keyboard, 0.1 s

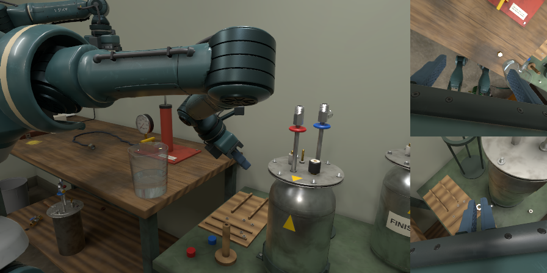R 104 279 674, 63 74 23, 35 -2 -94, 9. L -347 56 962, 0 100 0, 95 0 -32, 110. Base. Camera 1231, 0 29 96, 100 0 0

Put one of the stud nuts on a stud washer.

R> d5 r14 s15 e4 x9
